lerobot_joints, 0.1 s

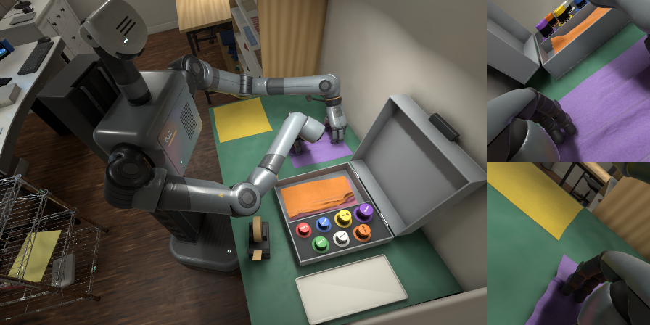R joints 60 2 -62 70 81 -65 -47, 453 234 776, 0 2 -100, -40 92 2, 56, tips 17 9 122, 27 80 124, 6 83 124, -13 40 67. L joints 26 40 -11 83 74 -78 -54, 605 296 776, 1 -1 -100, -43 90 -1, 53, tips 17 -7 123, 26 -77 124, 6 -76 124, -13 -40 67. Torso joints 591. Base. Camera 476 -449 1599, -22 55 -80, 97 19 -13
{"right_j1.pos": 60.1, "right_j2.pos": 1.9, "right_j3.pos": -62.3, "right_j4.pos": 70.3, "right_j5.pos": 80.5, "right_j6.pos": -65.1, "right_j7.pos": -46.8, "right_grip.pos": 58, "right_thumb_x.pos": 16.8, "right_thumb_y.pos": 8.8, "right_thumb_z.pos": 122.5, "right_index_x.pos": 26.6, "right_index_y.pos": 79.8, "right_index_z.pos": 124.4, "right_middle_x.pos": 5.6, "right_middle_y.pos": 82.5, "right_middle_z.pos": 124.1, "right_ring_x.pos": -13.1, "right_ring_y.pos": 40.1, "right_ring_z.pos": 66.5, "left_j1.pos": 25.7, "left_j2.pos": 40.4, "left_j3.pos": -10.9, "left_j4.pos": 82.6, "left_j5.pos": 73.9, "left_j6.pos": -78.4, "left_j7.pos": -53.5, "left_grip.pos": 56, "left_thumb_x.pos": 16.5, "left_thumb_y.pos": -6.6, "left_thumb_z.pos": 122.8, "left_index_x.pos": 26.2, "left_index_y.pos": -76.5, "left_index_z.pos": 124.3, "left_middle_x.pos": 5.6, "left_middle_y.pos": -76.5, "left_middle_z.pos": 124.2, "left_ring_x.pos": -13.1, "left_ring_y.pos": -40.0, "left_ring_z.pos": 66.9, "t1.pos": 591.2, "forward.pos": 0.0, "left.pos": 0.0, "turn_left.pos": 0.0}

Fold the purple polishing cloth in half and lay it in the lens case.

{"right_j1.pos": 60.0, "right_j2.pos": 1.5, "right_j3.pos": -62.3, "right_j4.pos": 69.2, "right_j5.pos": 80.9, "right_j6.pos": -65.0, "right_j7.pos": -47.6, "right_grip.pos": 14, "right_thumb_x.pos": 18.8, "right_thumb_y.pos": 44.8, "right_thumb_z.pos": 116.5, "right_index_x.pos": 25.6, "right_index_y.pos": 64.8, "right_index_z.pos": 122.4, "right_middle_x.pos": 5.6, "right_middle_y.pos": 65.5, "right_middle_z.pos": 121.1, "right_ring_x.pos": -13.1, "right_ring_y.pos": 40.1, "right_ring_z.pos": 63.5, "left_j1.pos": 25.8, "left_j2.pos": 40.3, "left_j3.pos": -11.0, "left_j4.pos": 81.8, "left_j5.pos": 74.0, "left_j6.pos": -78.3, "left_j7.pos": -54.1, "left_grip.pos": 20, "left_thumb_x.pos": 18.5, "left_thumb_y.pos": -36.6, "left_thumb_z.pos": 119.8, "left_index_x.pos": 25.3, "left_index_y.pos": -63.5, "left_index_z.pos": 122.3, "left_middle_x.pos": 5.6, "left_middle_y.pos": -63.5, "left_middle_z.pos": 121.2, "left_ring_x.pos": -13.1, "left_ring_y.pos": -40.0, "left_ring_z.pos": 64.0, "t1.pos": 590.8, "forward.pos": 0.0, "left.pos": 0.0, "turn_left.pos": 0.0}
